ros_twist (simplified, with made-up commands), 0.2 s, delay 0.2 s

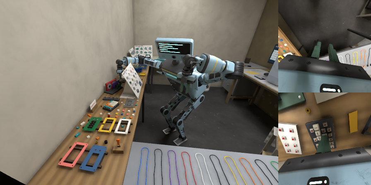R 542 -567 53, -1 -1 -100, 63 78 -1, 0. L 434 383 252, -1 0 -100, -34 94 0, 26. Base. Camera 1081 912 645, -43 -78 -46, -87 49 -1

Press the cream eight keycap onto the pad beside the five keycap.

right_twist: {linear: {x: -0.006, y: 0.030, z: 0.271}, angular: {x: 0.02, y: 0.02, z: -0.54}}
right_gripper: {position: 0.029}
left_twist: {linear: {x: 0.000, y: 0.000, z: 0.000}, angular: {x: 0.00, y: 0.00, z: 0.00}}
left_gripper: {position: 0.026}
cmd_vel: {linear: {x: 0.000, y: 0.000}, angular: {z: 0.00}}
